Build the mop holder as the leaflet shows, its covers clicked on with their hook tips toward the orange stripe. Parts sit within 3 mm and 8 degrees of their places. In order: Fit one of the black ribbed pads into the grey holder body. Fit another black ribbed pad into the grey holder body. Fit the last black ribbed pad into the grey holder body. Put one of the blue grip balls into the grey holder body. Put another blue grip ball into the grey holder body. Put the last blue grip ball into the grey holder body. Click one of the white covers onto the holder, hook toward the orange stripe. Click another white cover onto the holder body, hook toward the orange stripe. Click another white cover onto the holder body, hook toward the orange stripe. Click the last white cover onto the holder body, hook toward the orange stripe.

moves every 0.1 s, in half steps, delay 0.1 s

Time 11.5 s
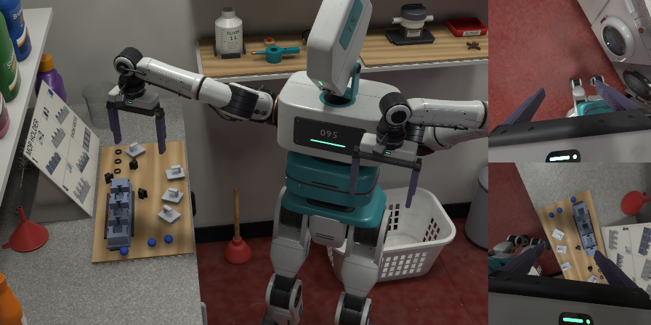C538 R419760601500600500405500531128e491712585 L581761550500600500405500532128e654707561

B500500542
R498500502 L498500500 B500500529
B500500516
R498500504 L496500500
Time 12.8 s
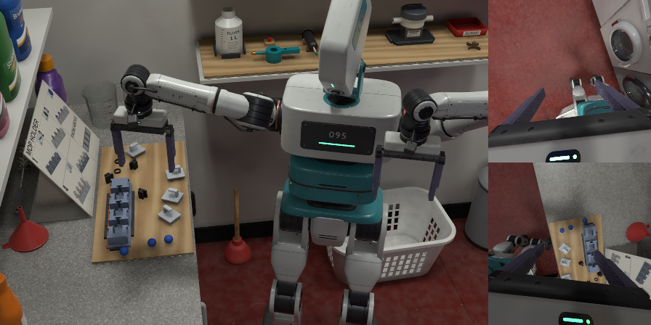C538 R426760581500600500402500518128e499712575 L593761553500600500402500518128e664707575

R478528556500480500460
R473536572500474500460
R471542580500470500500
R469544584500468500460e460480522
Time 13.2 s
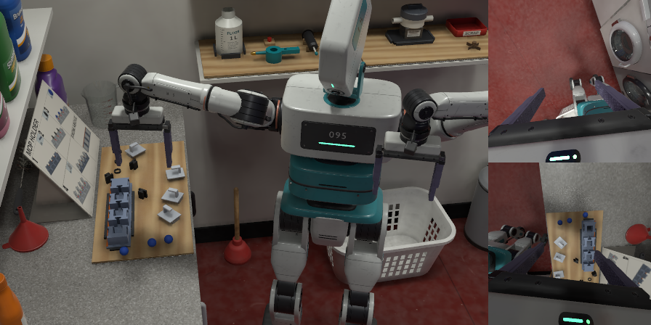C538 R422766592500600500400500503127e495710577 L593761553500600500402500518128e664707575

R467542586502466502460e454478526
R467542586502466502460e450480528
R467544584502468500474e446482532
R469544586502468500500e442484536
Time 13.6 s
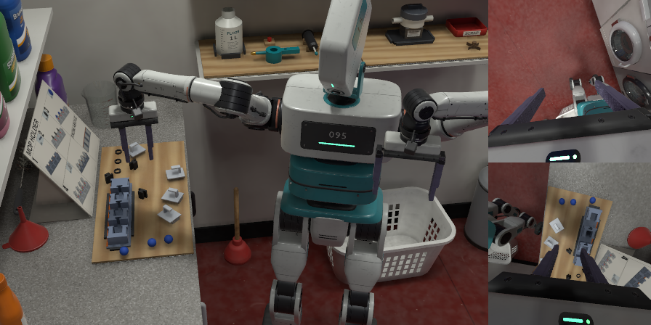C538 R415776611500600499403500477046e484705583 L593761553500600500402500518128e664707575

R467542586500468502500
R467542586500468502500
R469544586502468502500
R467542584502466502500
